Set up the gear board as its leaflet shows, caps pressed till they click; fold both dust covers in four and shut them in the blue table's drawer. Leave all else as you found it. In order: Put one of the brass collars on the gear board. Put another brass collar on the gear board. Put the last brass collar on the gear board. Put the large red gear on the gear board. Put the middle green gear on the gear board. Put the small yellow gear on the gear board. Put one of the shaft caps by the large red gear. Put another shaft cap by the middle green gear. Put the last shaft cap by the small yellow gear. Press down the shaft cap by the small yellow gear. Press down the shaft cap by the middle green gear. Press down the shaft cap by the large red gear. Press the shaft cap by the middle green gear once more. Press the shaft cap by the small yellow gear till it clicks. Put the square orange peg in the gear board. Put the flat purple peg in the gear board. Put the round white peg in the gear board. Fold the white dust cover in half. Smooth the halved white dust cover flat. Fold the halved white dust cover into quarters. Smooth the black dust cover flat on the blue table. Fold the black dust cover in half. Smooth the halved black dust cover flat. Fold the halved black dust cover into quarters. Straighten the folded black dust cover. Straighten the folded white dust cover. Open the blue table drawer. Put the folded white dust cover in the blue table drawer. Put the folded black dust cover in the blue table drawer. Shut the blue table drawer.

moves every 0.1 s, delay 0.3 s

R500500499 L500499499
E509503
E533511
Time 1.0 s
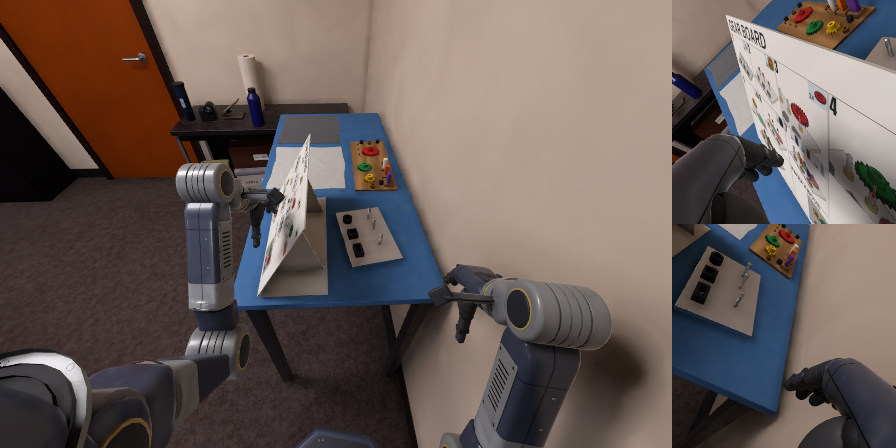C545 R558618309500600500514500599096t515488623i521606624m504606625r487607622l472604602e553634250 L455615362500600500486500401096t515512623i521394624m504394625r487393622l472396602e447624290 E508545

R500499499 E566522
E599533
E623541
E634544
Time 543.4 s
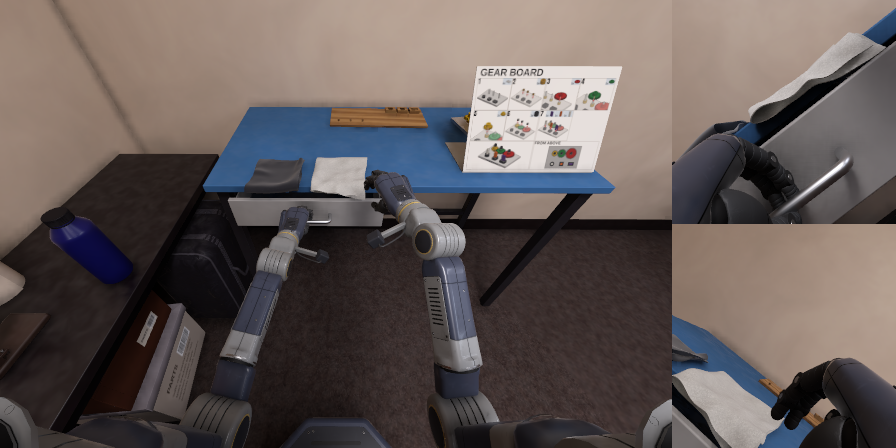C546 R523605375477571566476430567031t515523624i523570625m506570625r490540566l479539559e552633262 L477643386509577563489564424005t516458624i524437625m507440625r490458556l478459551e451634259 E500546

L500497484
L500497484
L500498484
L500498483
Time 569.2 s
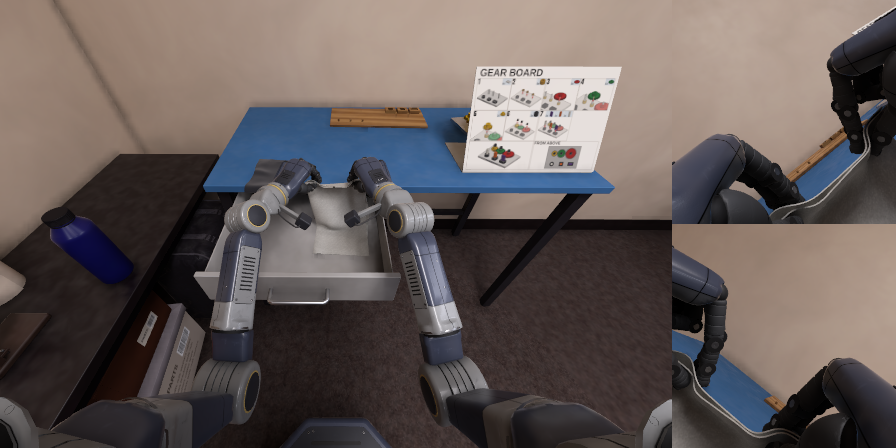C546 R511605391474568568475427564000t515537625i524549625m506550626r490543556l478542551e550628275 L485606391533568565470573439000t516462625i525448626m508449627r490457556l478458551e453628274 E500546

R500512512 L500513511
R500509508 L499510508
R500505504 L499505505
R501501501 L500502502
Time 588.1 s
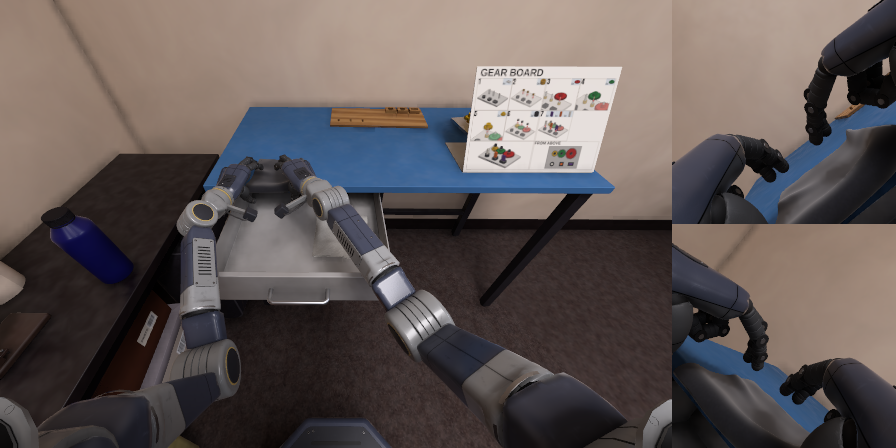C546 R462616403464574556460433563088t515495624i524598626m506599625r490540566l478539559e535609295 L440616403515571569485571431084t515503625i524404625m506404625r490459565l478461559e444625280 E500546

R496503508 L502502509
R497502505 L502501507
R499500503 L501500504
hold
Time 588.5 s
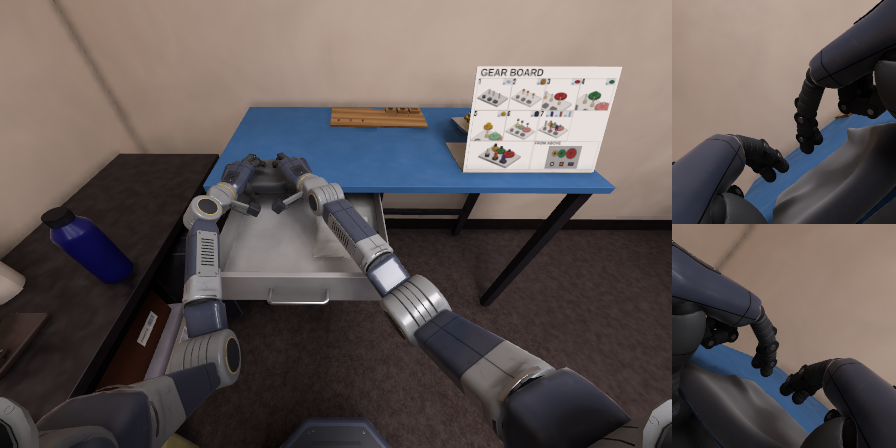C546 R460617408464574556460433563088t515495624i524598626m506599625r490540566l478539559e533603299 L441618408515571569485571431084t515503625i524404625m506404625r490459565l478461559e444622283 E500546

hold
hold
hold
R500499498 L501499499
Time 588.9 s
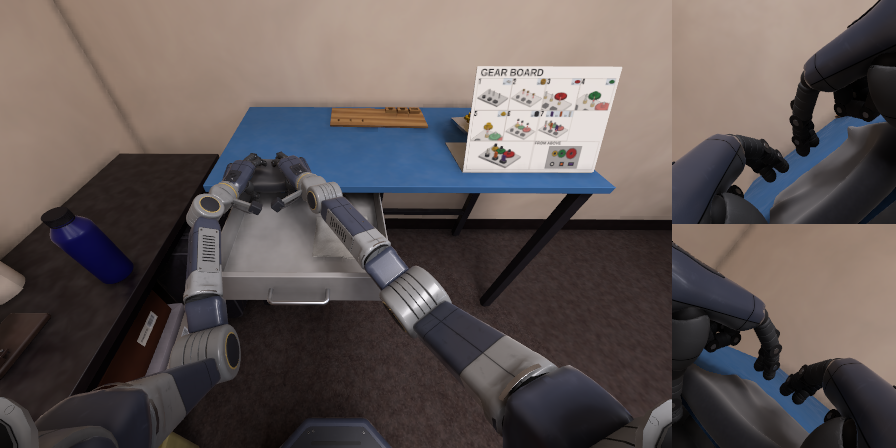C546 R459617409464574556460433562088t515495624i524598626m506599625r490540566l478539559e533601301 L441618409515571569485571431084t515503625i524404625m506404625r490459565l478461559e444622284 E500546

R500500498t500505500i500496500m500496500 Lt500496500i500506500m500504500
R501501497t500506500m500495500 L501502498i500507500m500505500
R503503496t500505500i500496500m500495500 L500504497501500500500t500496500i500507500m500505500
R503502496501500500500t500505500i500496500m500495500 L500503496t500496500i500507500m500505500
R503500496t500505500i500496500m500495500 L500499496501500499500t500496500i500506500m500505500
R502499495502500501500t500505500i500496500m500495500 L500497496502500499500t500496500i500506500m500505500
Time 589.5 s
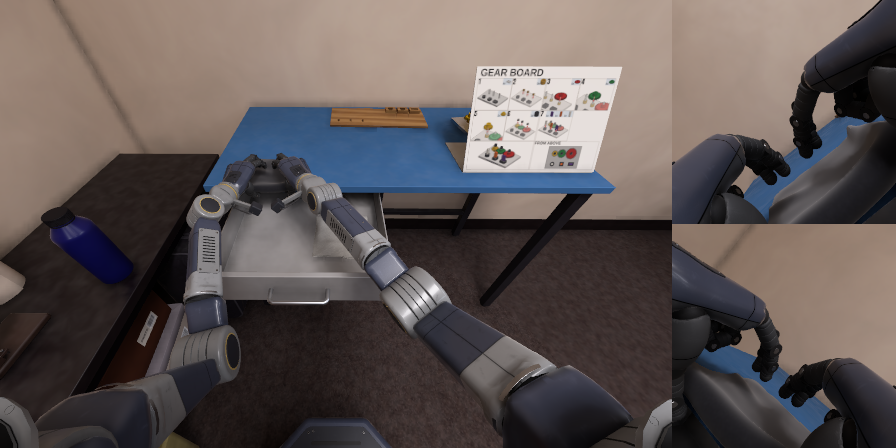C546 R460619409464574556460433562077t515501624i523593626m506593625r490540566l478539559e533602300 L440619409515570570485571431073t515499625i524412625m506409625r490459565l478461559e444622284 E500546

R502499495t500505500i500496500m500495500 L500498496502500500500t500496500i500506500m500505500
R502499495502500502500t500505500i500496500m500495500 L500499496502500500500t500496500i500506500m500505500
R502498496502500502500t500505500i500496500m500495500 L500499496502500499500t500496500i500505500m500505500
R503500496502500501500t500504500i500496500m500495500 L500500496503500499500t500496500i500505500m500505500
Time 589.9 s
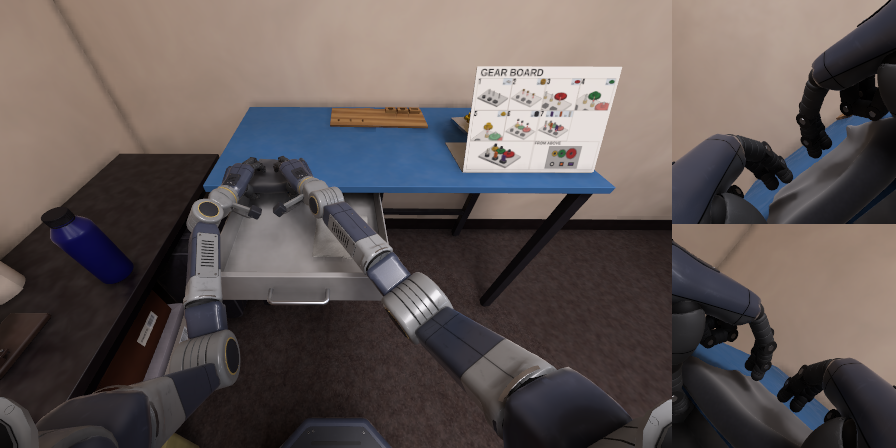C546 R460619408463573558460431561066t515507624i523588626m506587625r490540566l478539559e534604299 L440619408515569571486573433062t515494625i524419625m506415625r490459565l478461559e444623282 E500546

R503499496502500501500t500504500i500496500m500495500 L500499496503500500500t500496500i500504500m500505500
R502499495502500502500t500504500i500496500m500495500 L500499496503500500500t500496500i500504500m500505500
R502499495503500502500t500504500i500495500m500495500 L500499496503500499500t500495500i500504500m500505500
R502500495503500501500t500504500i500495500m500495500 L500500496503500499500t500495500i500504500m500505500
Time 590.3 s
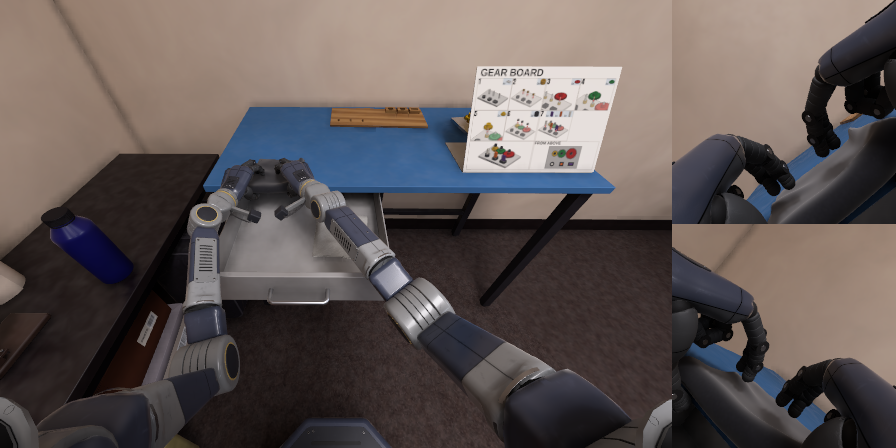C546 R461619407461570560462428559053t515513624i523583626m506580626r490540566l478539559e536607297 L440619406516565574486576436050t515489625i524426625m506422625r490459565l478461559e444624280 E500546

R502499496503500501500t499504500i500495500m500495500 L500499497503500500500t500495500i500504500m500505500
R502499496502500502500t500504500i500495500m500495500 L500499497503500500500t500495500i500504500m500505500
R502499496502500502500t500504500i500495500m500495500 L500499496t500495500i500504500m500505500
R502499496502500502500t500504500i500494500m500495500 L500500496502500499500t500495500i500504500m500505500
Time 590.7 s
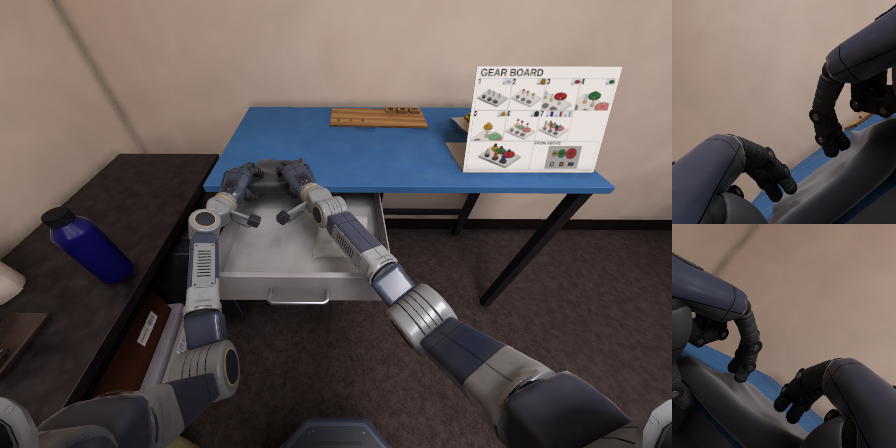C546 R462619406460567563464426556043t515517624i523577626m506574625r490540566l478539559e537609296 L440619406517562576487578439039t515484625i524430625m506428625r490459565l478461559e444626278 E500546

R502499496502500501500t500504500i500494500m500495500 L500499496503500499500t500495500i500504500m500505500
R502499496502500501500t500504500i500494500m500495500 L500499497t500494500i500504500m500505500
R502499496502500501500t500504500i500494500m500495500 L500499497502500500500t500494500i500504500m500505500
Rt500504500i500494500m500495500 L500500497502500500500t500494500i500504500m500505500
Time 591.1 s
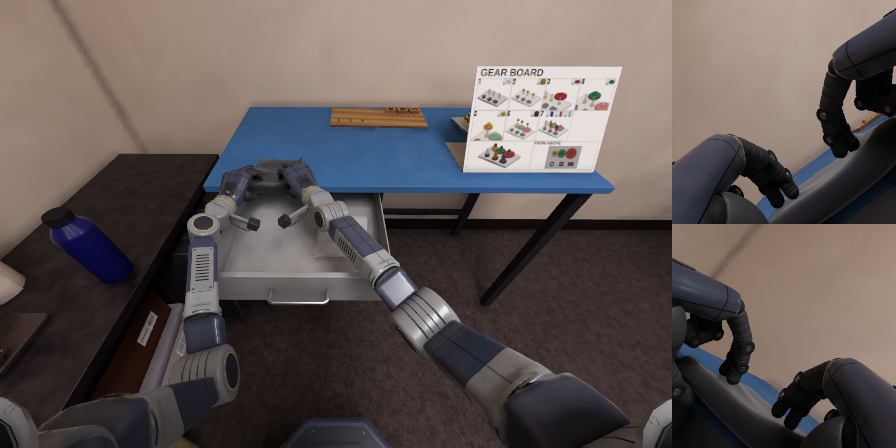C546 R462619405458564565465423554032t515522624i523570626m506568626r490540566l478539559e539611295 L439619404517559579488580442028t515478625i524436625m506434625r490459565l478461559e444626277 E500546

R501499497501500501500t500505500i500494500m500494500 L501499497t500494500i500504500m500505500
R502499497t500505500i500494500m500494500 L501499497501500500500t499494500i500504500m500505500
R502499497t500505500i500494500m500494500 L501499497t499494500i500505500m500506500
R502499497t499505500i500494500m500494500 L500499497t500494499i500505500m500506499
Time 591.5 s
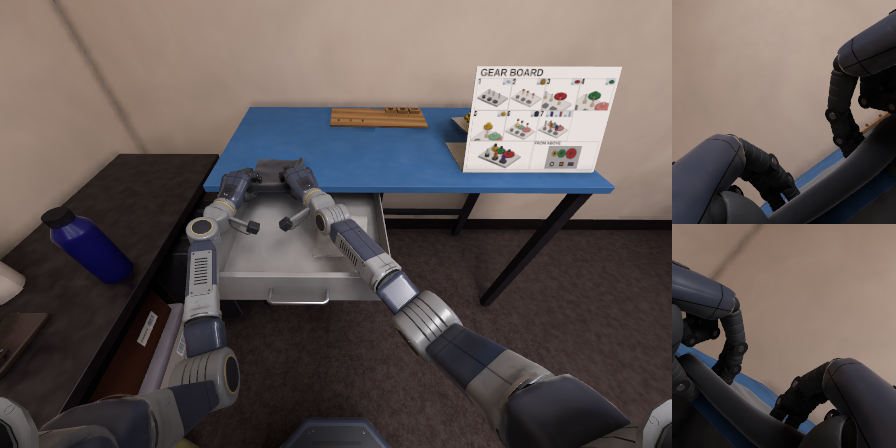C546 R463619404458562566466422552020t515527624i523562626m506561626r490540566l478539559e540612294 L439619404517558580488582444015t516471625i524441625m506441626r490459565l478461559e444627276 E500546

R502499496501500500500t499505500i500493500m500494500 L500499497t500494499i500505500m500506499
Rt500505500i500493499m500494499 Lt500494500i499506500m500507499
Rt500506500i500492499m500493499 Li499507499m500502499
R501500498t500507500i500492498m500493499 Lt500498499i499508498m500502498
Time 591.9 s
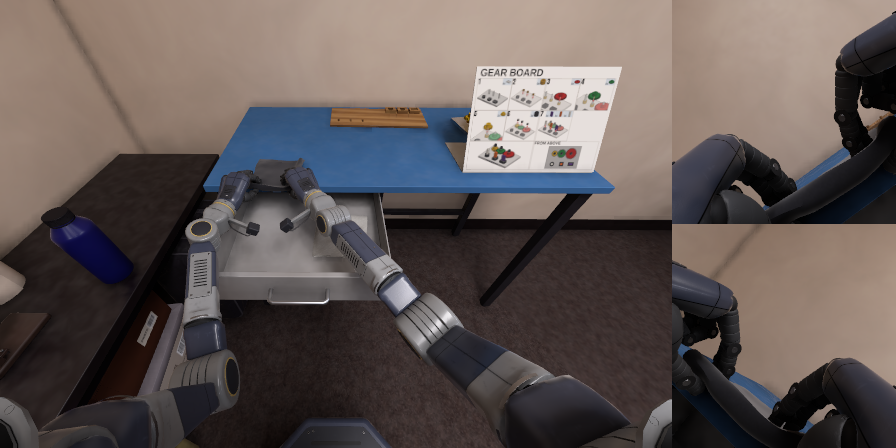C546 R463619403457562566467421552007t515533625i524555626m506554626r490540566l478539559e540613293 L439619403517557580488582444006t515465625i525445626m506444626r490459565l478461559e444627275 E500546

Rt500505499i499494498m500495498 Lt501489497i498507498m499508497
Rt500511497i497493498m499493497 Lt501483495i497509497m499511496r500500497l500500498
Rt500519494i496491497m498489495r500500497l501501498 Lt501478493i497510496m499511495l501500497
Rt501522493i497489496m498488494 Lr500500497
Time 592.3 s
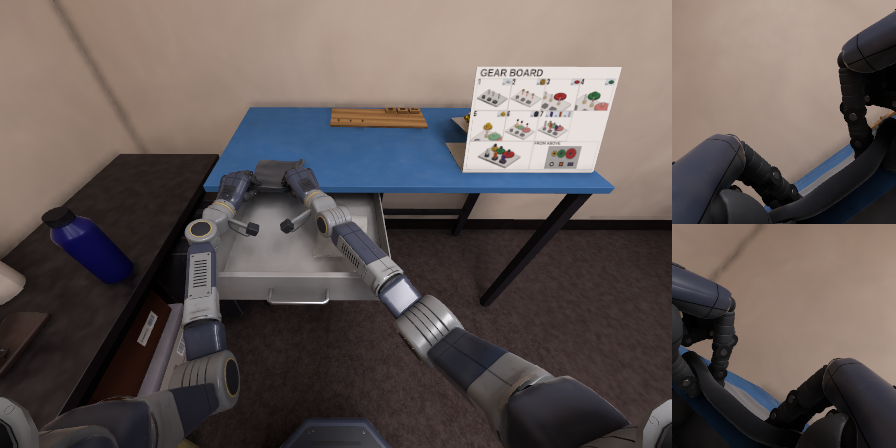C546 R464618403457561567467421551004t516533626i526551626m507552627r490540566l478539559e540613293 L439619403517557580488582444005t515467626i525448626m507446626r490459565l478461559e444627275 E500546

Ri497489496r500500497l501500497 Lr500500497l501499498
Rr500500497l501500498 Ll501500498
Rr500500497l500500498 Lr500500497l500500498
Rr500500497l500500498 Ll500500498
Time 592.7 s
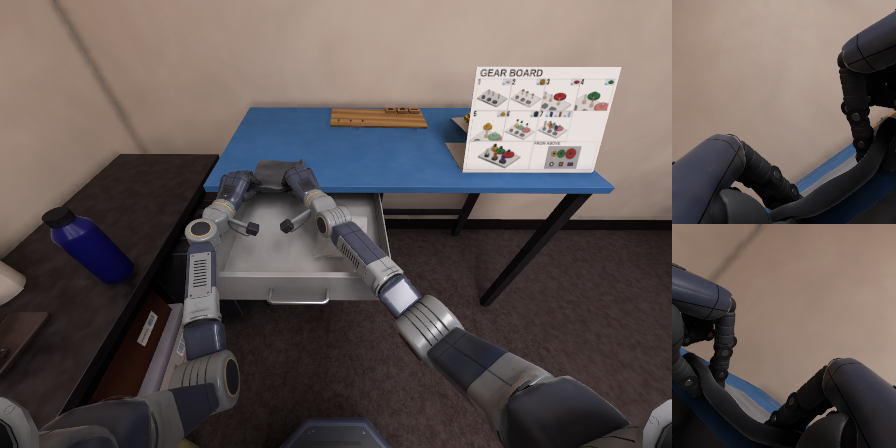C546 R463618403457561567467420551002t515534626i526551626m505552627r490540563l479539557e540613294 L439618403517557581488582445002t515465625i526448626m507447626r490459562l479460556e444627275 E500546

Rr500500497l500500498 Lr500499497l500500498
R501502499l500501498 L501501499l500499498
R501500498498500500500r500501498l500501498 L500499498499500500500l500499498
R501496497497500500500l500501498 L500495497498500500500r499499498
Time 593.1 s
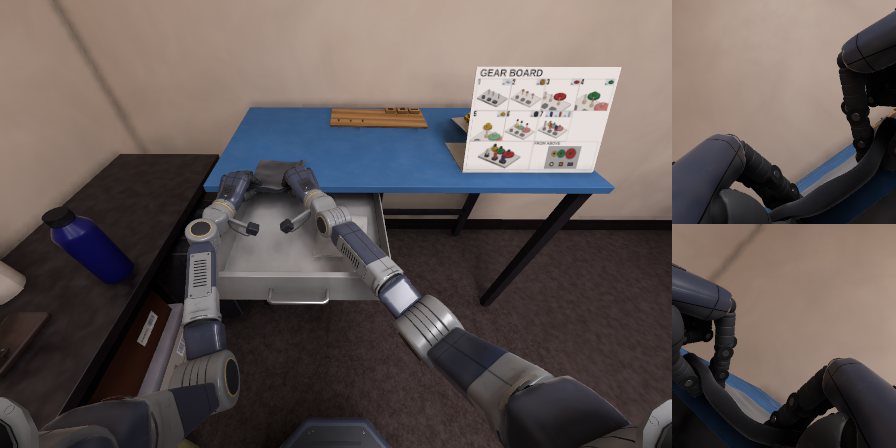C546 R463618403457561567467420551002t515534626i525551626m505552627r490540559l479539554e540613294 L439618403517557581488582445002t515465625i526448626m507447626r490459559l479460553e444627275 E500546

R500491495496500499500r500501499 L500490496496500500500l500499499
R500486493496500499500r499501499l500501499 L500485495495500500500r500499499
R501482493495500500500l500501499 L500482494495500500500
R501481494495500500500r500501499e488499497 L501481494495500500500r500499500
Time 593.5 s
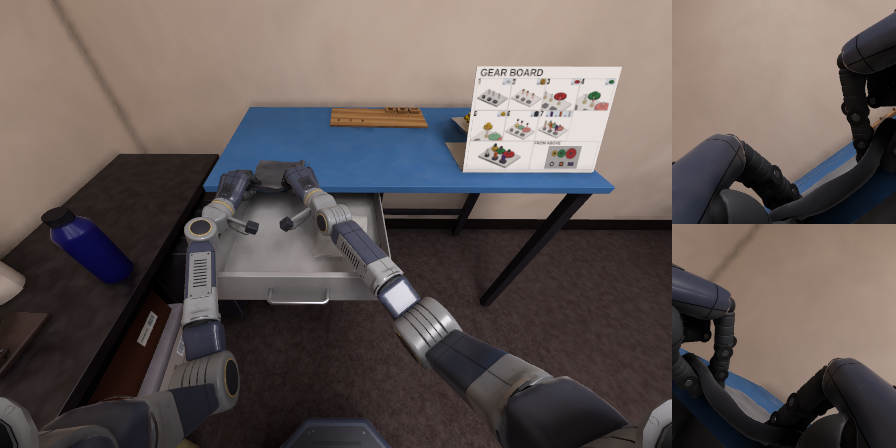C546 R463616402457563564467423554001t515534626i525550626m505551627r490541557l478541552e538614292 L439616402518559579489581442001t515464625i525448626m507447626r490458556l478459551e444627275 E500546

R501481494495500500500r500502499e489498498 L501481494495500501500
R502482494494500500500e491496500 L501481494495500501500
R502482494494500500500 L501481495494500500500
R502481495494500500500 L501482495494500500500
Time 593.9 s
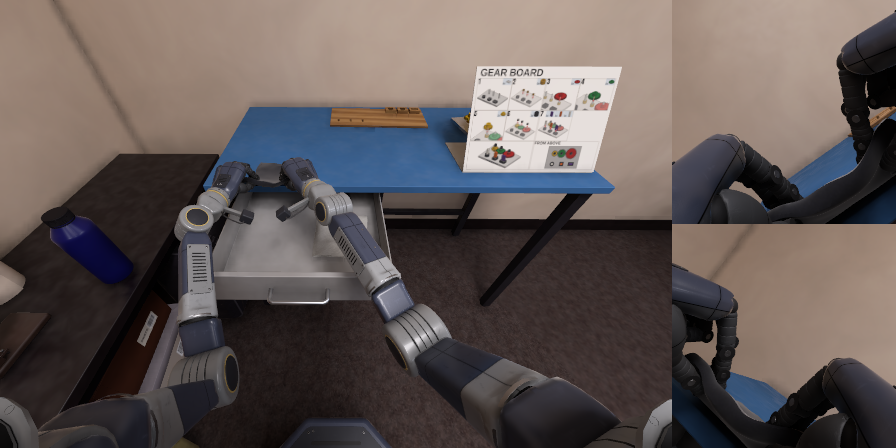C546 R463609399457568559466427560001t515534626i525550626m505551627r490542556l478542551e534614290 L439609399517565574488576436001t515464625i525448626m507448626r490457556l478458551e444626277 E500546

R502481495494500500500 L502482495494500500500
R503482495494500500500 L502481495494500500500
R503482495494500500500 L502482495494500500500
R503481496494500500500 L502482495493500501500
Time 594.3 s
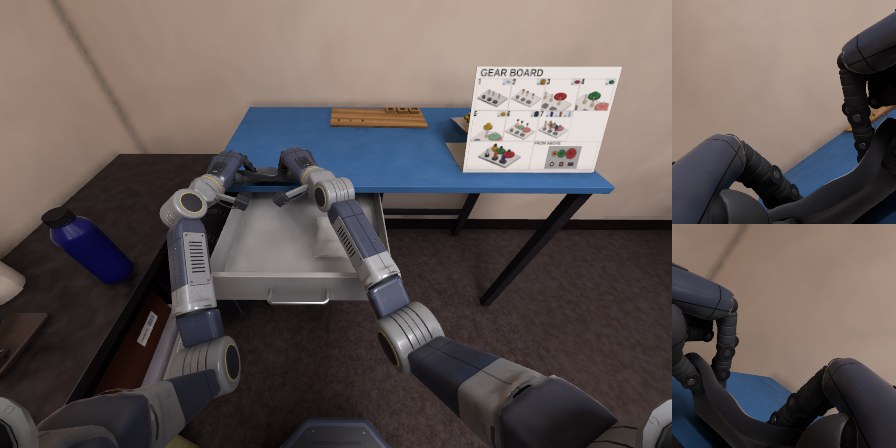C546 R464602397457573553466433566001t515534626i525550626m505551627r490543556l478542551e531612291 L440602397518572568489570429001t515464625i525449626m507448626r490457556l478458551e444624281 E500546

R503481496493500500500 L502481496493500501500
R503481496493500500500 L502481497493500500500
R502482497493500500500 L502481497493500500500
R502482497493500500500 L502481497493500500500
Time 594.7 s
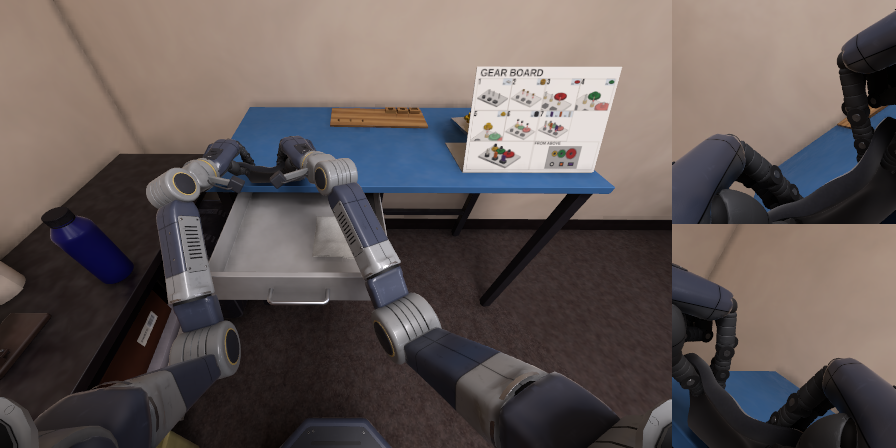C546 R465594395457578545467440573001t515534626i525550626m505551627r490543556l478542551e529608294 L440595395517578560488562422001t515464625i525449626m507448626r490457556l478458551e444619287 E500546

R503482497494500500500 L502482497494500500500
R503482497494500500500 L502482496494501501500
R503482496495500500500 L502483496495501501500
R503485496496500500500 L502485497496500500500
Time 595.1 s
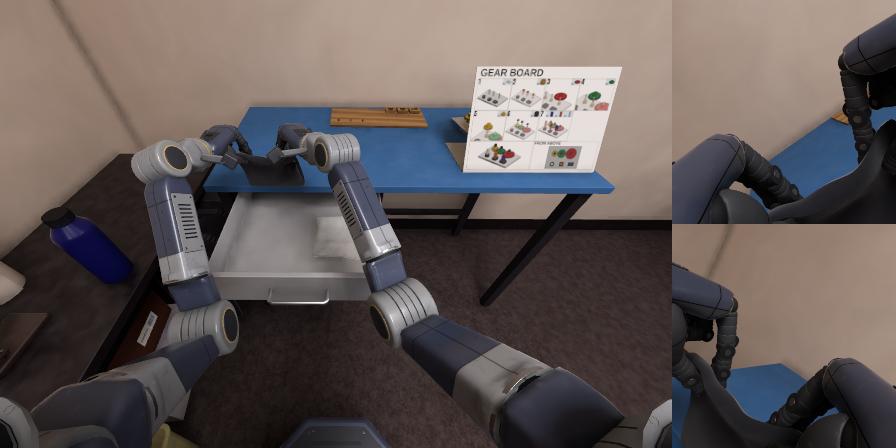C546 R465587394457582537467448578001t515534626i525550626m505551627r490543556l478542551e527602298 L441587394518584552489554417001t515464625i525449626m507448626r490457556l478458551e442613294 E500546

R502490497497500500500 L501490498497500500500
R502494499 L501494498
hold
R501498499 L501498499
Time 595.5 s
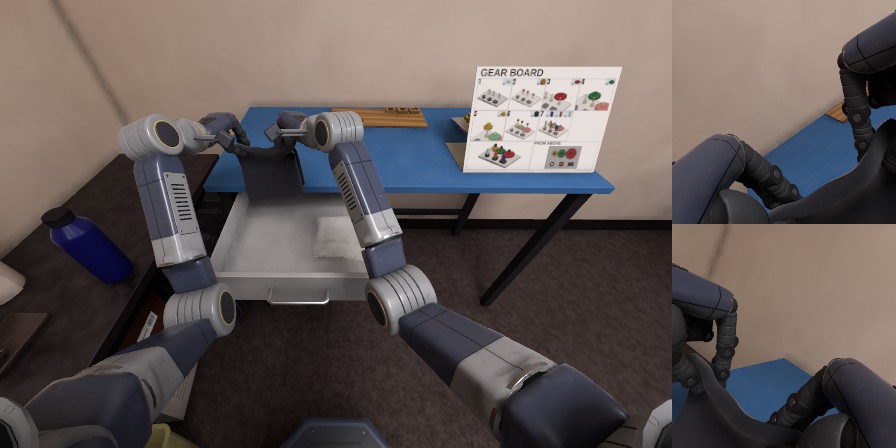C546 R466581393457585531467453582001t515534626i525550626m505551627r490543556l478542551e526597300 L441581393518587546488548413001t515464625i525449626m507448626r490457556l478458551e441607299 E500546

hold
hold
hold
hold
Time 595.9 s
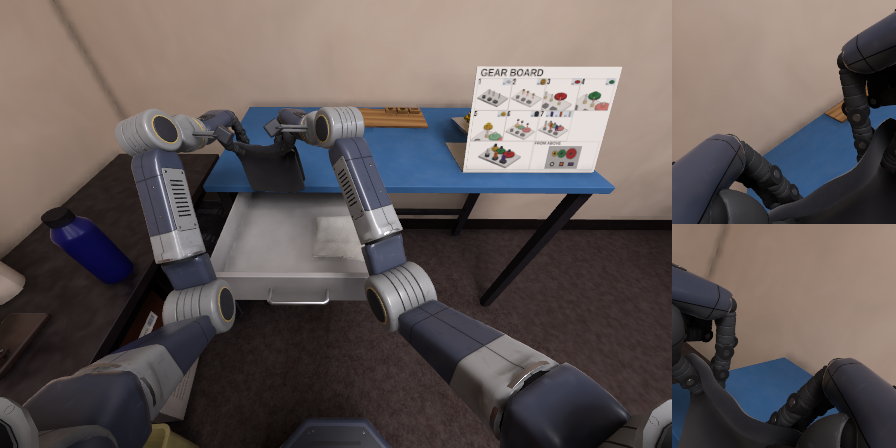C546 R466581393457585531467453582001t515534626i525550626m505551627r490543556l478542551e526597301 L442581393518587546488548413001t515464625i525449626m507448626r490457556l478458551e441607299 E500546

hold
hold
hold
hold
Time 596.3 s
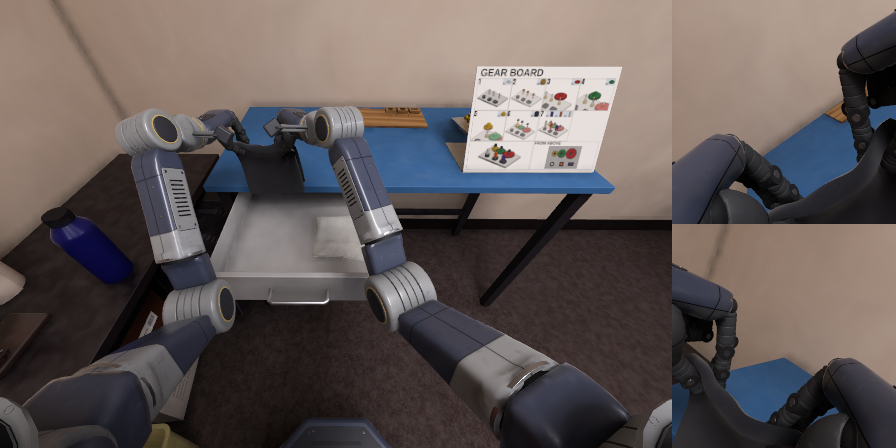C546 R466581393457585531467453582001t515534626i525550626m505551627r490543556l478542551e526597301 L442581393518587546488548413001t515464625i525449626m507448626r490457556l478458551e441607299 E500546

hold
hold
hold
hold
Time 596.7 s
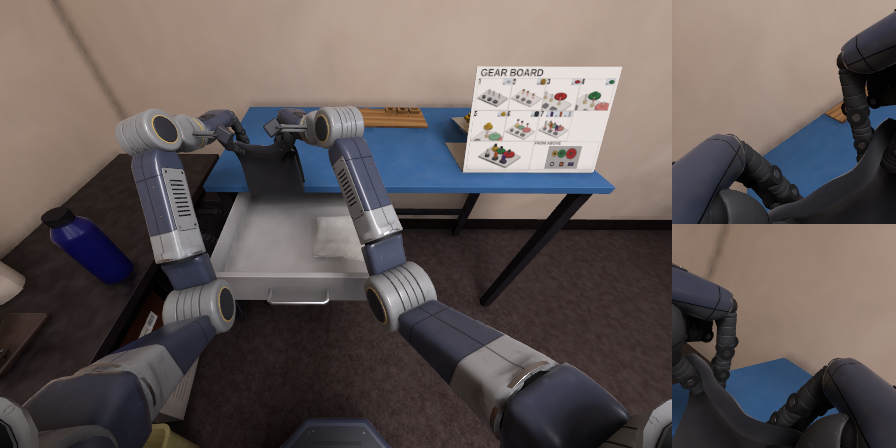C546 R466581393457585531467453582001t515534626i525550626m505551627r490543556l478542551e526597301 L442581393518587546488548413001t515464625i525449626m507448626r490457556l478458551e441607299 E500546

hold
hold
hold
hold
